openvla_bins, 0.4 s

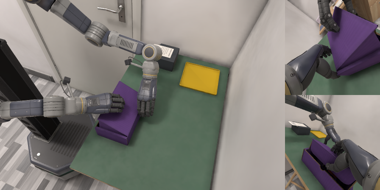R -118 37 808, 40 23 89, 89 -33 -32, 48, tips 16 15 124, 21 78 125, 4 79 125, -12 75 121, -27 77 109. L 13 50 863, 10 68 72, 30 -72 63, 75, tips 15 -2 124, 21 -92 126, 4 -92 125, -13 -92 121, -27 -92 108. Base. Camera 1605, 2 -59 -81

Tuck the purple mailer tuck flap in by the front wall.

119 119 130 118 113 181 83 127 125 128 127 129 128 128 127 128 127 130 128 128 127 128 136 98 106 130 129 127 199 128 128 128 128 128 128 128 128 128 128 128 128 128 128 128 128 128 128
